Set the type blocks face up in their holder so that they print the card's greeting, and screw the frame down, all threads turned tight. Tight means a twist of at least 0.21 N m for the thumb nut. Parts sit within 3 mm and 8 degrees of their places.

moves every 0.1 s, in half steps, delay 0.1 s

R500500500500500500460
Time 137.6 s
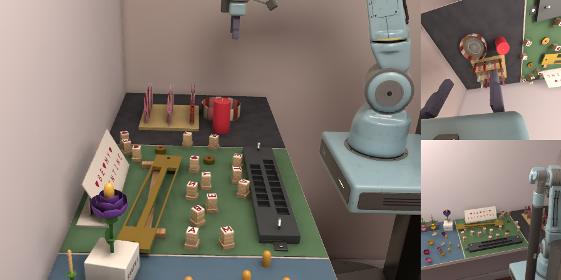C524 R518571578501600500504500400072e592492555

R496508489500502500460
R492518469500504500460
R482532444500504500465
R476542425500506500500
R472550412500508500500
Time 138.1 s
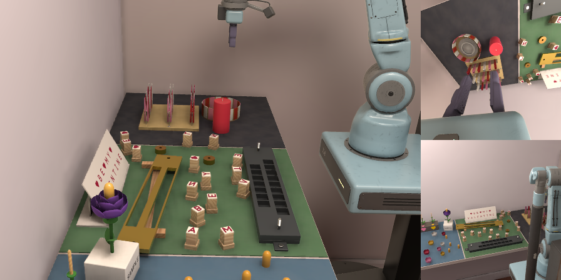C524 R516576569501600500501500400029e590492554

R473552410500508500500
R472556406500508500500
R471554406500510500500
R471554406500510502500
R471554406498508502500
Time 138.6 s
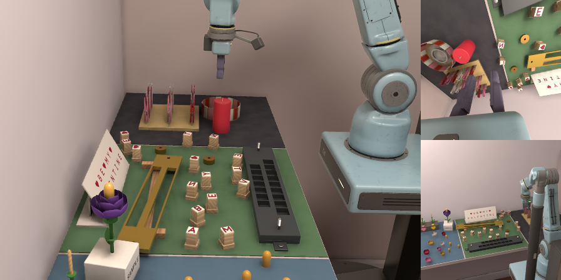C524 R508591544501600500492500400027e578496548

R473552408498508500500
R473554408500508500500
R471552410500508500500
R471554406500510500500
R472556412500508502500
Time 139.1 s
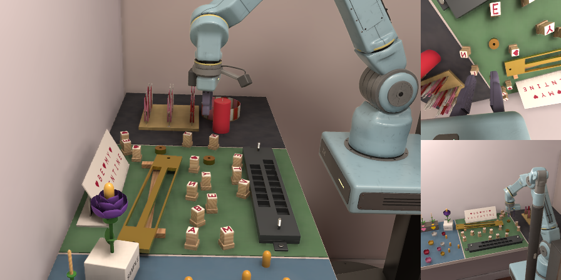C524 R500606518501600500484500401027e564504537

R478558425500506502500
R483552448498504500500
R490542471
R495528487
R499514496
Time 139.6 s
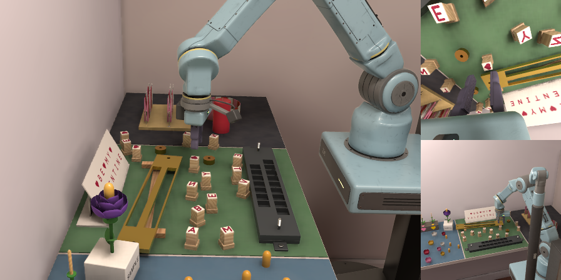C524 R495620503501600500480500402027e553514526

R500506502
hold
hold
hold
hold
